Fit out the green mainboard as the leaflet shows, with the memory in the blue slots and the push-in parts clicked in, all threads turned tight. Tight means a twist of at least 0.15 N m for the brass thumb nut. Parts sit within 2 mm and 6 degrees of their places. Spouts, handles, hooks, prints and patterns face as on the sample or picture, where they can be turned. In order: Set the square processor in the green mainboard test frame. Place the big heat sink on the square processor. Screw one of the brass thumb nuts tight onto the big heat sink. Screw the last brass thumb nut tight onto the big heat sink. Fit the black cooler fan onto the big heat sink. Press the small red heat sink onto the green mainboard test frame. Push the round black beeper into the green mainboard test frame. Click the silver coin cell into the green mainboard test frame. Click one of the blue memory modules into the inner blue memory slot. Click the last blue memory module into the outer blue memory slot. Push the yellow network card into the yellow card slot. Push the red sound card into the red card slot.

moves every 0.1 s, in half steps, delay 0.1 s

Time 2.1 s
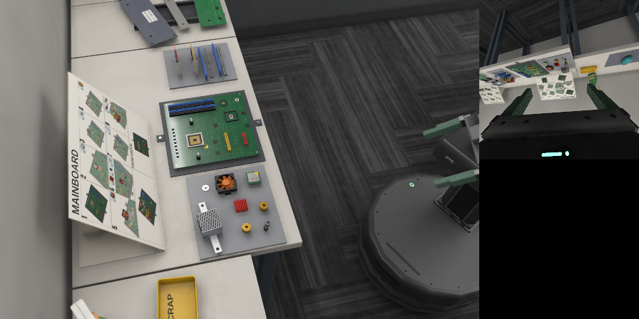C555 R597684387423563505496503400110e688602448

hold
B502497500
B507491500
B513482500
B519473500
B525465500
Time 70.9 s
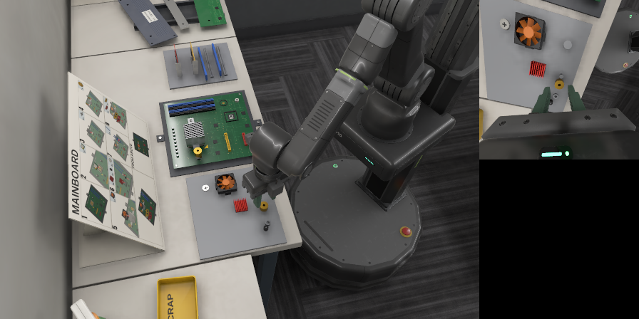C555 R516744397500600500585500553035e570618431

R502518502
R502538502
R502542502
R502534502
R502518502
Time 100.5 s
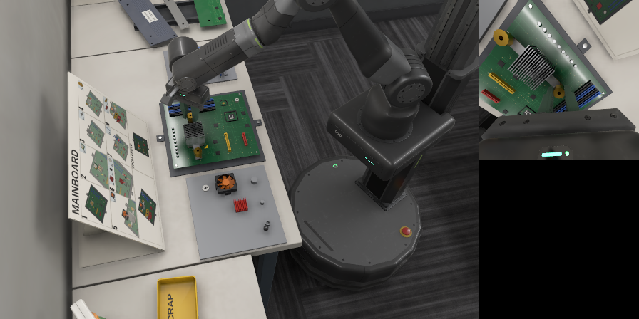C555 R465747466500600500420500560020e537630461

R502498500500602500500
R502498500500602500500
R502498498500600500500
R502498498500600500500
R502498498500602500500
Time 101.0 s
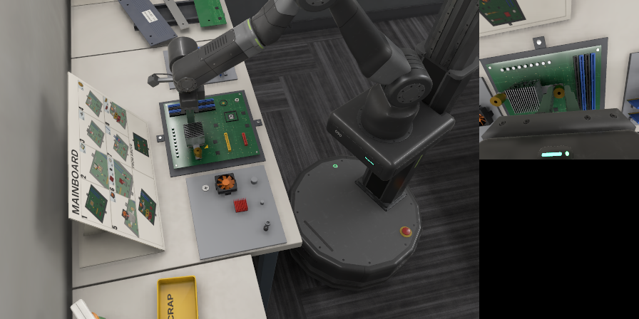C555 R465747467500600500495500600020e537630461

R502498500500602500500
R502498500500602500500
R502498498500602500500
R502498498500602500500
R502498498500602500500
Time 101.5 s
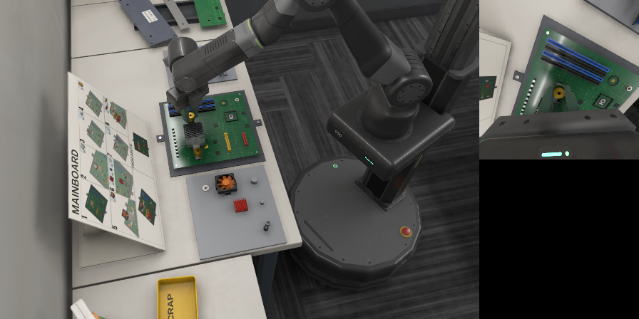C555 R465747467500600500580500560020e537630461

R502498498500602500500
R502498498500602500500
R502498498500602500500
R502498498500602500500
R502498498500602500500
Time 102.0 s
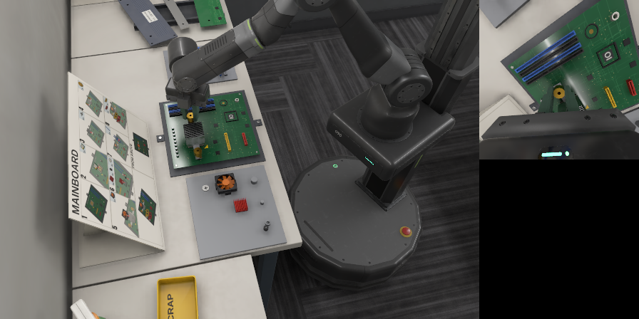C555 R465747467500600500591500458020e537630461

R502498498500602502500
R502498498500594502500
R502498498500558500500
hold
hold
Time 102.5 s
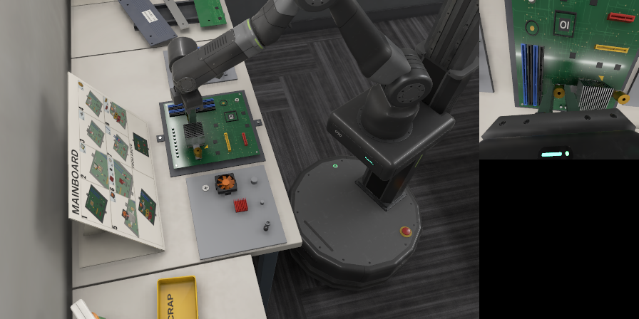C555 R465747467500600500538500407020e537630461

R502498498500500502500
hold
hold
R502498498500500500510
hold
R502498498500498502500
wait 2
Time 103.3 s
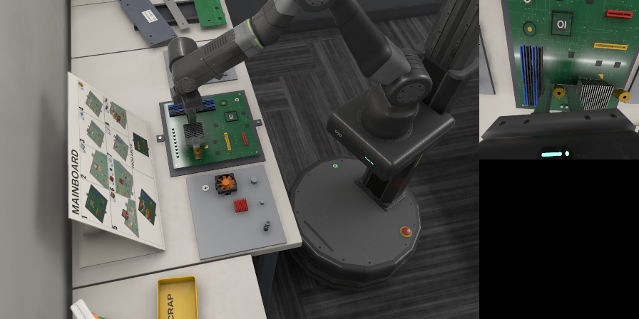C555 R465747466500600500538500407030e537630461

hold
R502498500500494500500
R502498500500456500500
R502498500500418500500
R504498500500402500500
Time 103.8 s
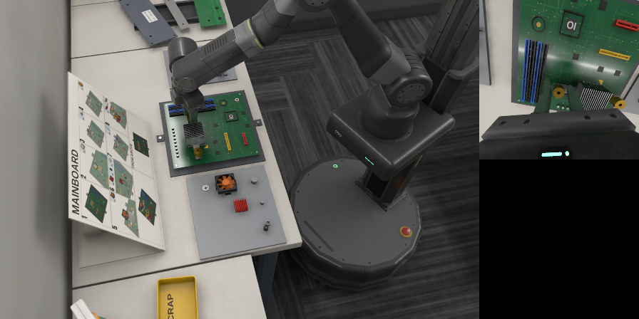C555 R465747466500600500565500424030e537630461

R504498500500398500500
R502498500500398500500
R502498500500398500500
R502498500500398500500
R502498498500398500500
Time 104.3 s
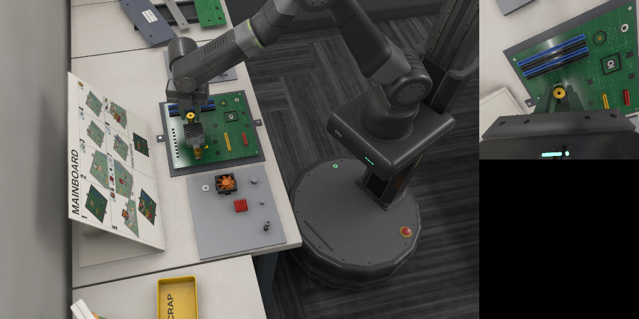C555 R465747467500600500600500503030e537630461

R502498498500398500500
R502498500500398500500
R502498500500398500500
R504498500500398500500
R504498499500398500500
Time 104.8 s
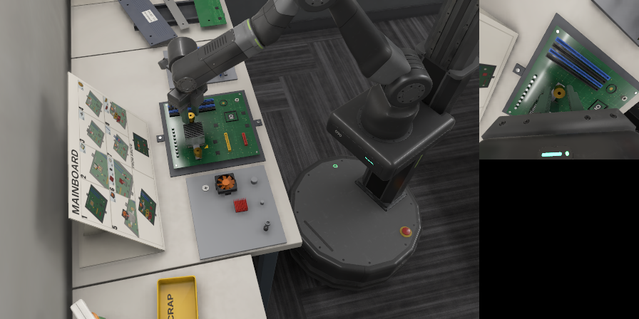C555 R465747466500600500553500585030e537630461

R502498500500398500500
R502498500500398500500
R502498500500398500500
R502498498500398500500
R502498498500400500500
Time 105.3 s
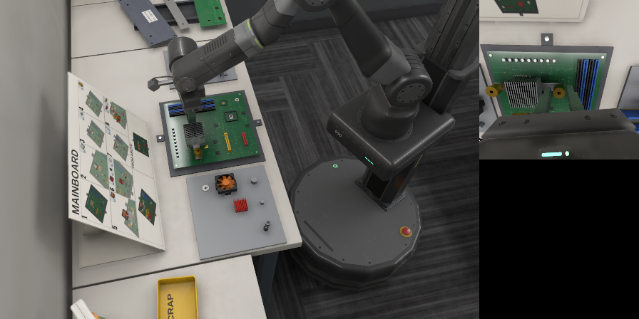C555 R465747466500600500450500587030e537630461

R502498500500400500500
R502498500500398502500
R504498500500398502500
R504498500500398500500
R502498500500398500500
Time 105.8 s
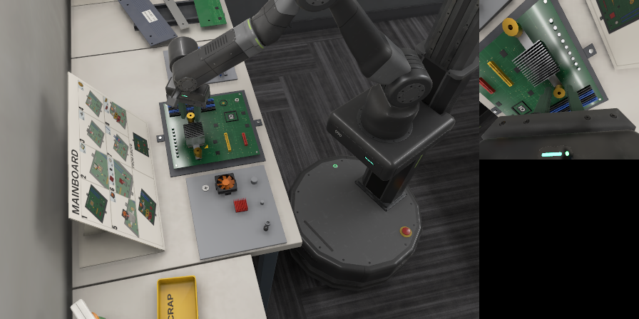C555 R465747467500600500401500517030e537630461

R502498498500398500500
R502498498500398500500
R502498500500398500500
R502498500500398502500
R502498500500406502500
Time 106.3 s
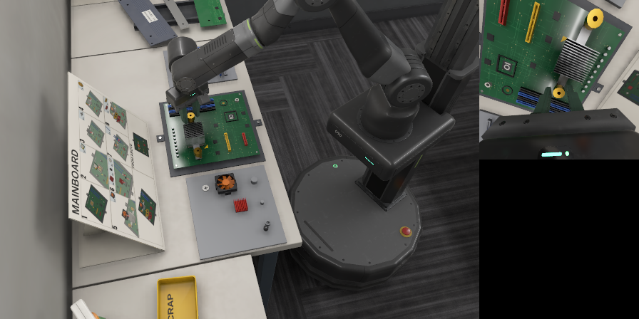C555 R465747466500600500431500428030e537630461

R504498499500442500500
R502498498500480500500
R502498500
R502498500500500500484
hold
hold
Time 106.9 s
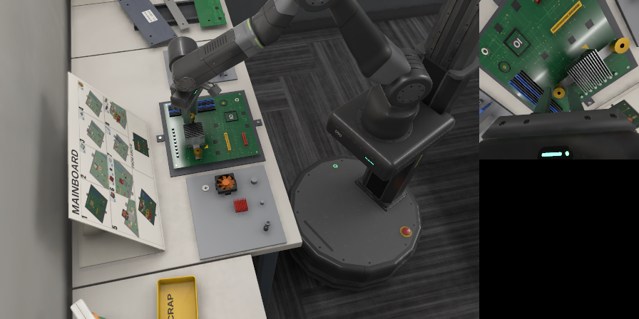C555 R465747466500600500461500408030e537630461

hold
R502498498500508502500
R502498498500546500500
R502498498500584500500
R502498498500600500490
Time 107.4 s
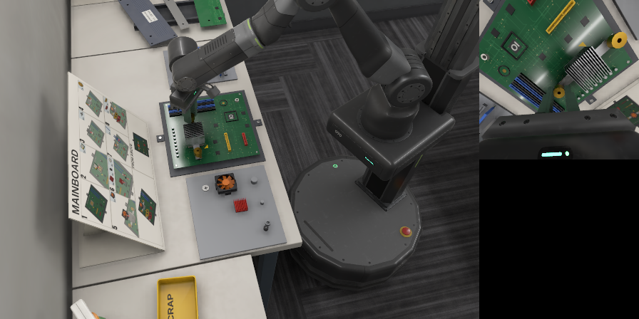C555 R465747467500600500448500415021e537630461

R502498498500604500500
R502498498500604500500
R502498498500604500500
R502498498500604500500
R502498498500604500500
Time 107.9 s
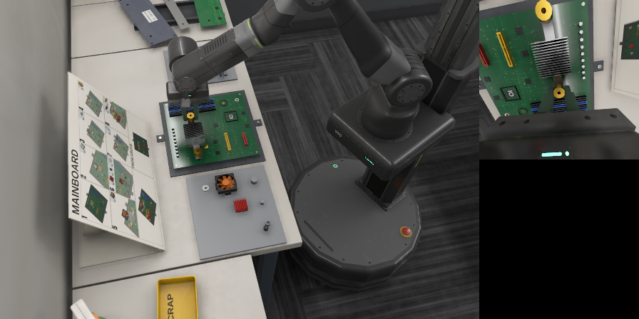C555 R465747467500600500400500496020e537630461

R502498498500606500500
R502498498500606500500
R502498498500604500500
R502498498500604500500
R502498498500604500500
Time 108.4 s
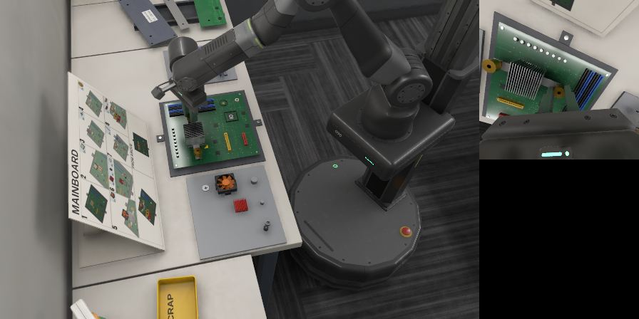C555 R465747467500600500442500582020e537630461

R502498498500604500500
R502498498500604500500
R502498498500604500500
R502498498500604500500
R502498500500604500500
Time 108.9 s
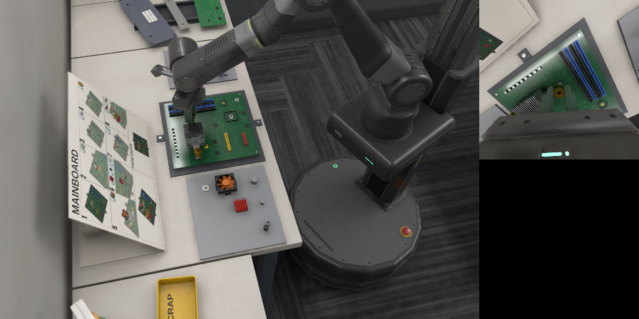C555 R465747466500600500547500588020e537630461

R502498500500604500500
R502498500500604500500
R502498500500604500500
R502498498500604500500
R502498498500604500500
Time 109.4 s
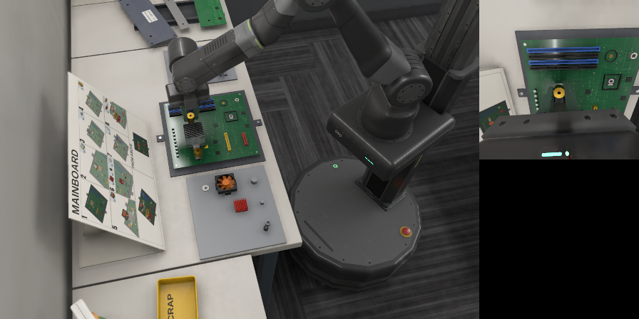C555 R465747466500600500598500518020e537630461

R502498498500602502500
R502498500500602502500
R502498500500596500500
R502498500500560500500
R502498500500522502500
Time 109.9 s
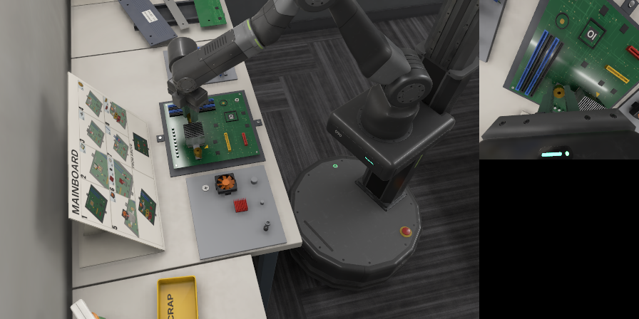C555 R465747466500600500567500426020e537630461

hold
hold
R502498500500502500510
hold
hold
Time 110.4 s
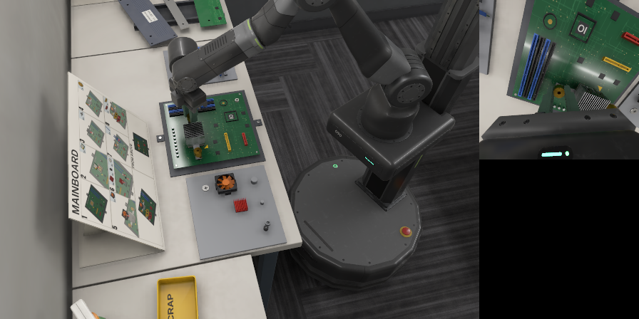C555 R465747466500600500564500423022e537630461

hold
R504498499
hold
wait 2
R502480500
R504458497500498500503
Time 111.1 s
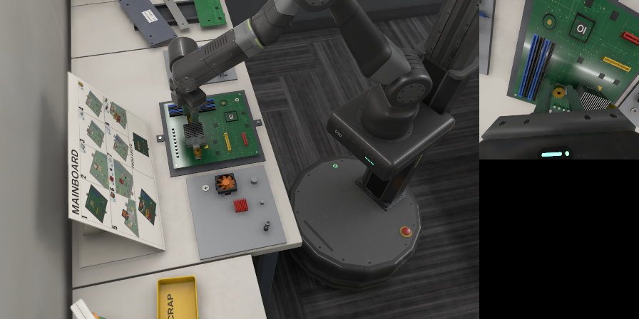C555 R465747466500600500564500423030e537630461

R512442481500488500500
R521436464500478500508
R526450451500472500500
R531468443500468500504
R531482441500464500500
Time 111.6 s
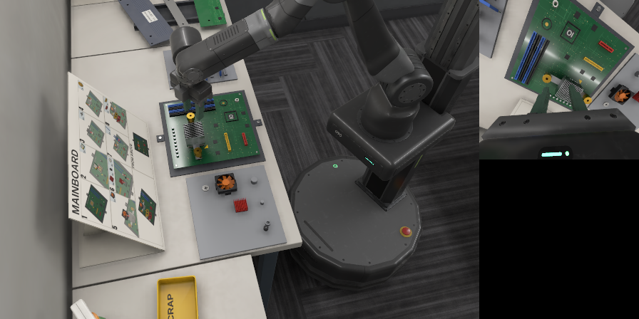C555 R469733458500600500576500436042e546623459

R531488441500464500505
R533496442500466500500
R531498441500466500505
R531498443500464500500
R531498443500464500505
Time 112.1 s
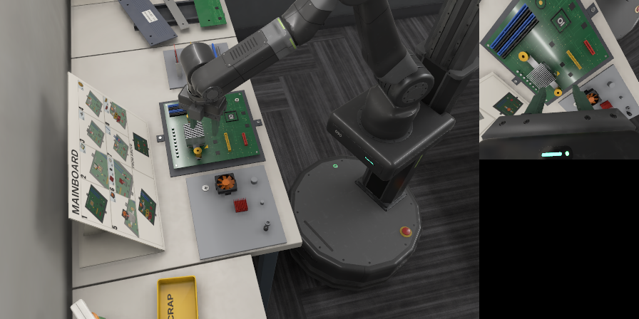C555 R478731441500600500594500465052e553620452

R533500442498466500500
R531500441498466500504
R531504443500466500500
R531510445500466500504
R528516449500468500500
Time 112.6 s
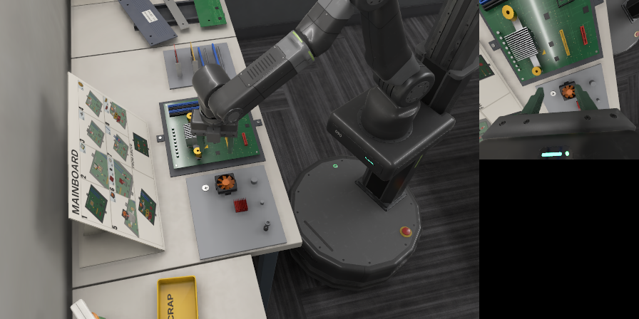C555 R486732425500600500600500498065e558618446

R524522455500472500500
R519528464498478500500
R515532474498484500500
R512532483500490500500
R507528493500494500503
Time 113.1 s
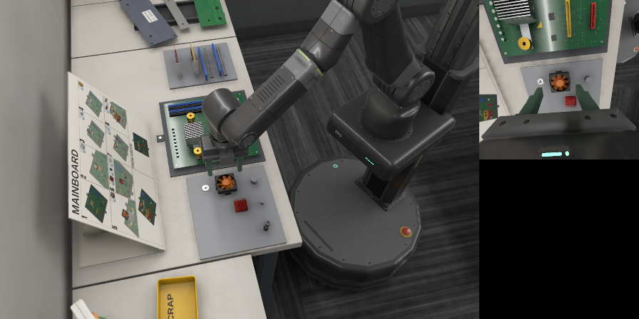C555 R491741414500600500598500521065e557621438

R502520498
R502514500
hold
R502500500
hold
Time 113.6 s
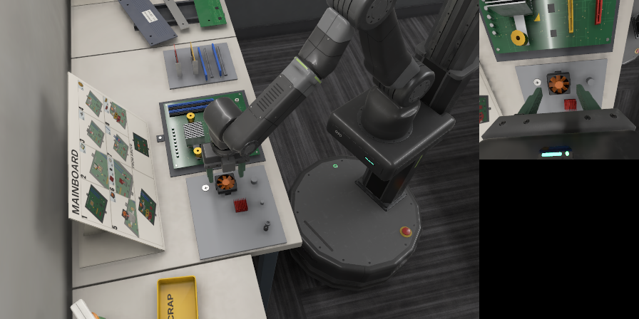C555 R492744414500600500598500522068e556623437

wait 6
R500500502
hold
hold
hold
R502514500
R504530500
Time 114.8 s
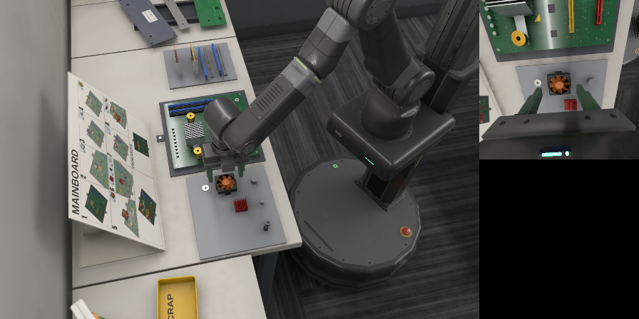C555 R491745414500600500598500522068e556623437

R502536500500502500500
R502530502
R502516502
hold
hold
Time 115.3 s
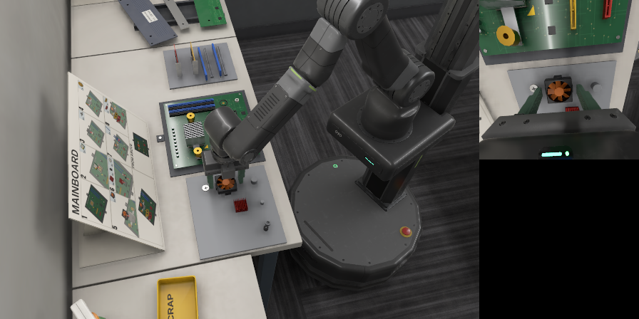C555 R491752414500600500598500521068e552626435

R502500500500500500476
hold
R502498500
hold
hold
hold
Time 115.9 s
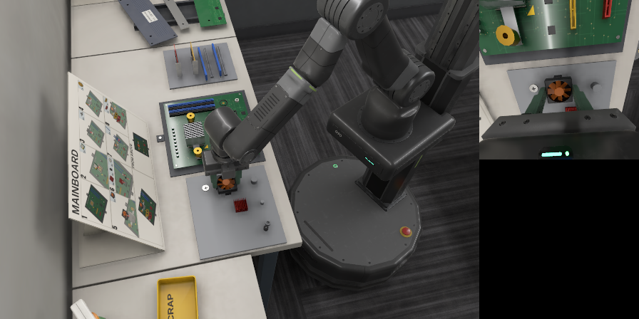C555 R492752414500600500598500521051e552626435

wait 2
R500480502500500500490
R500458504
R492434515
R484422530
R472430551
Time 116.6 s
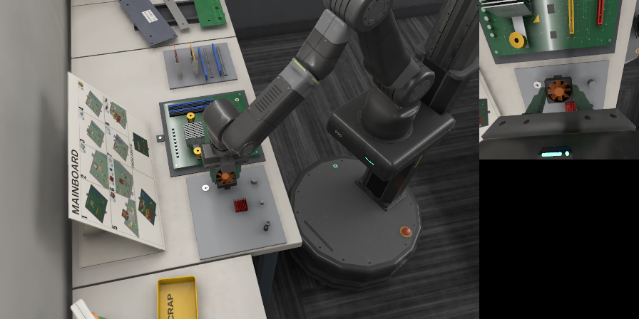C555 R490741417500600500598500521051e557621440

R459448568
R450472578
R450488582
R454498577
R461502568
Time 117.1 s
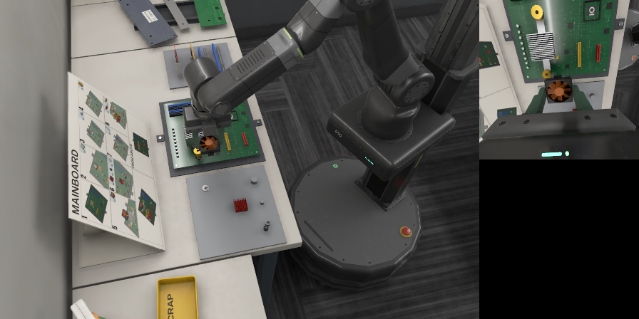C555 R479732434500600500598500521051e553620448

R467504556502498500500
R472506545
R482508534
R487508525500500502500
R492510515
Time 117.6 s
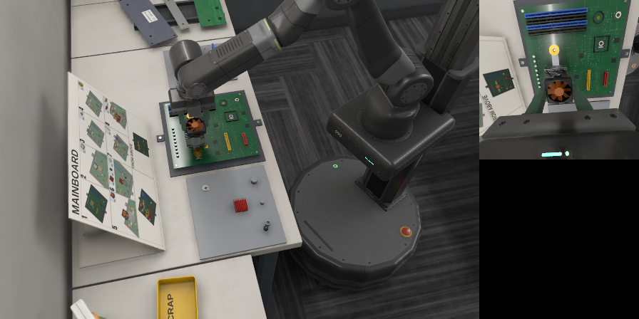C555 R469734450500600500598500522051e546624455

R497510508
R502504502
R504500500
hold
hold
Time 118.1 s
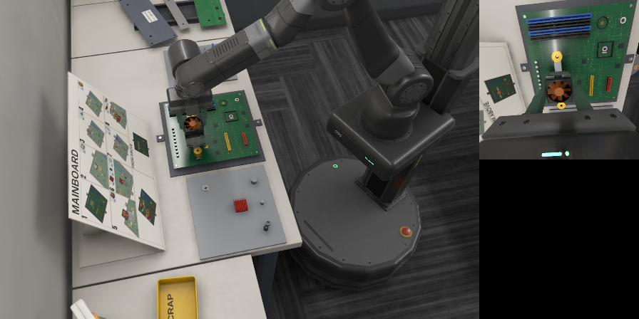C555 R468736451500600500598500522051e545625455

R502504498
R502512498
R502514500
R502512500
R504506500
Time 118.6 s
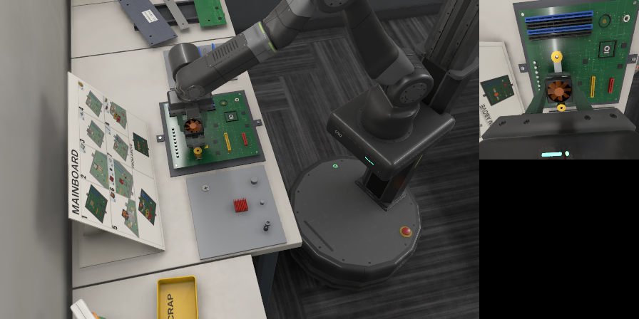C555 R468739451500600500598500522051e544626454

hold
hold
R502508500
R502514500
R502516500
hold
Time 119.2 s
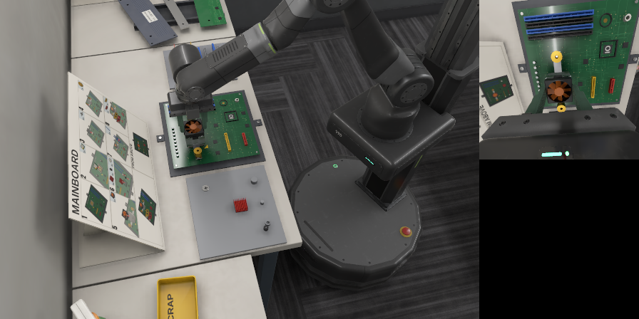C555 R468739451500600500598500522051e543626454

hold
R502510500
R502504500
R502500500
R502498500
hold
R502496500
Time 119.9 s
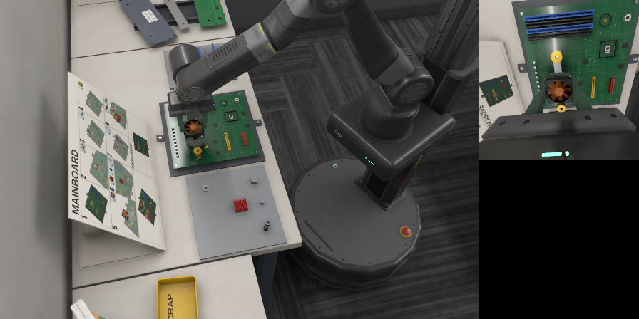C555 R468739451500600500598500522051e543626454

hold
hold
R502496500500500500511
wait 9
R504498499
hold
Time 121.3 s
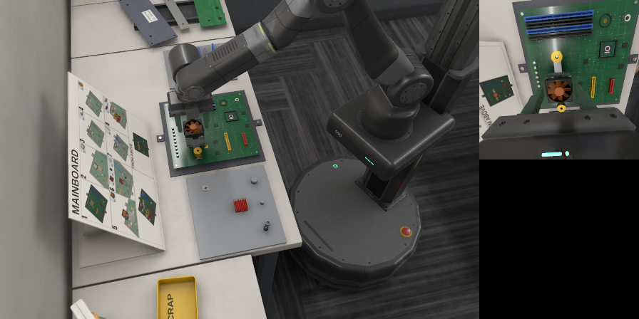C555 R468739451500600500598500522062e543626454

hold
hold
R504480497
R512460487500500500497
R529458457
R547468429
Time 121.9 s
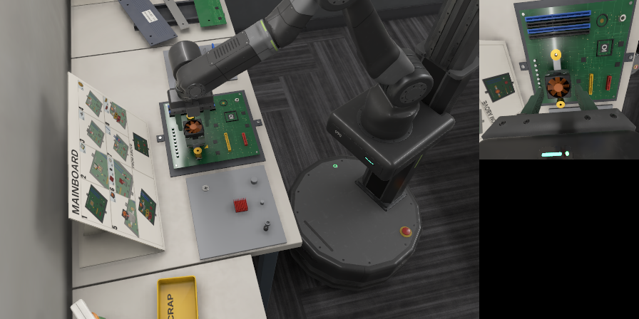C555 R469735450500600500598500522062e546624454

R555480414
R559490411
R560496409500500500493
R560498409498500500489
R560500409
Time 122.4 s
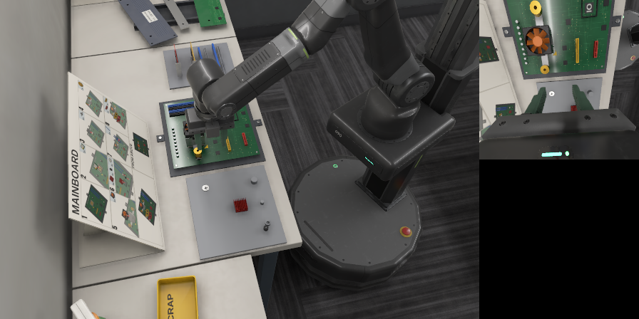C555 R484730427500600501598500522052e557619446

R557506410
R552518420500500500500
R545530431500500500496
R534540450
R524544469
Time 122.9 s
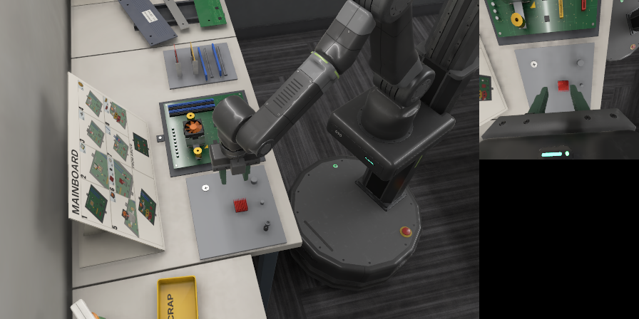C555 R499735402500600501598500522044e564619434

R512540483
R507534493
R504524499
R502514500
R500506502
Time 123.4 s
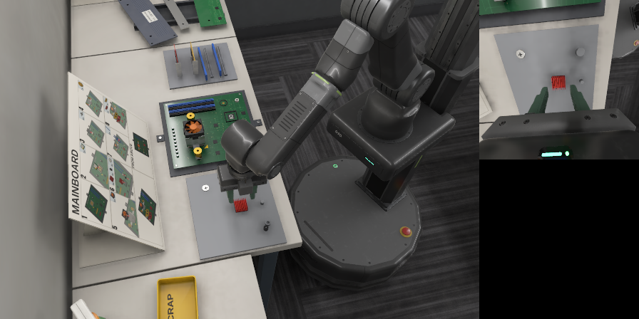C555 R502744398500600500598500522044e562622430

hold
R502498502
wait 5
R500498502
hold
hold
hold
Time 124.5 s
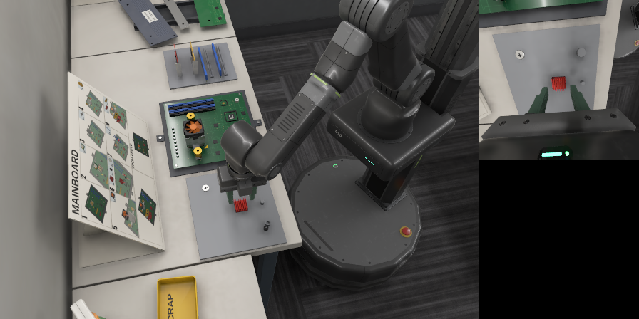C555 R501745398500600500598500522044e561623430

R502518500500502500500
R502534500500504500500
R500538500
R502532500
R502518502
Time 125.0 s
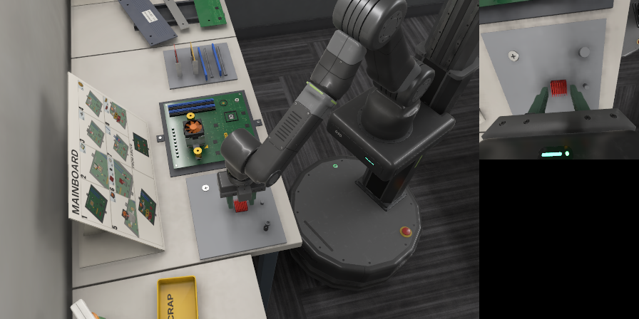C555 R501753398500600500598500520044e558626426

hold
hold
R502498500500500500481
hold
hold
hold
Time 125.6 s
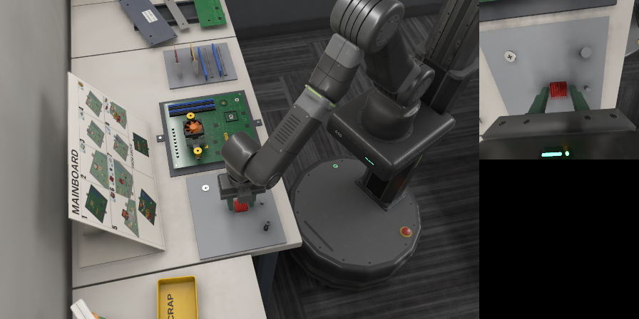C555 R502754398500600500598500520042e557627426

hold
hold
hold
R500498502500500500490
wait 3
R501478504500498500500
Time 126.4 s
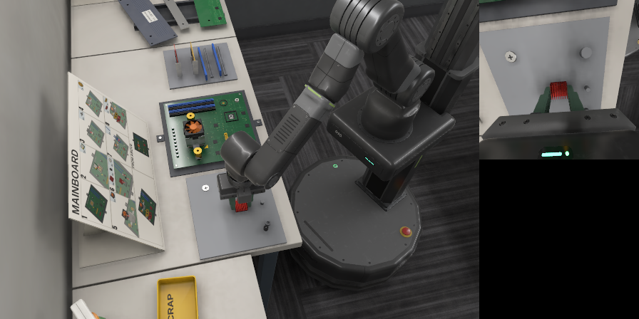C555 R501754398500600500598500520031e557627426

R500460514500492500500
R500456534500480500500
R498462552500470500500
R496472562500464500500
R494484564500462500500
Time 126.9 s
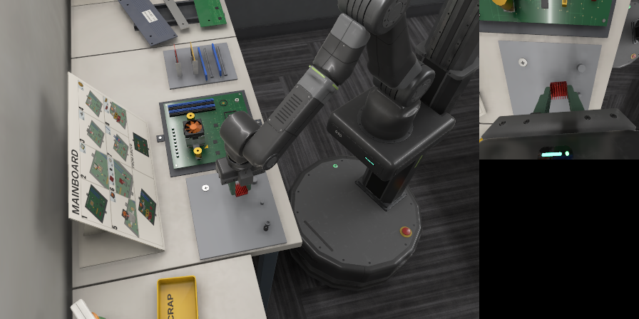C555 R501744409500600500591500541031e561620435

R494492564500462500500
R496496562500464500500
R496496562500464500500
R496498562502462500500
R496500564502462500500
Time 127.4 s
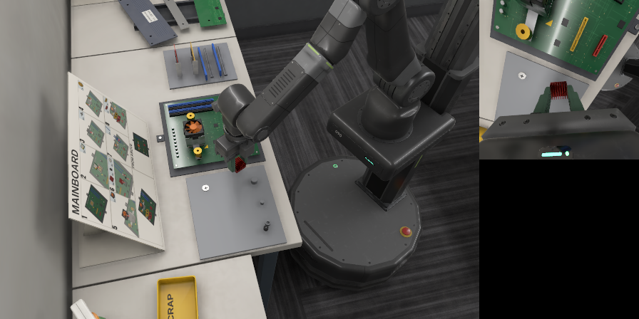C555 R499743424500600500573500568031e561618442

R496498564500462500500
R496498564500462500500
R496498562500464500500
R496498562500464500500
R496498562502462502500
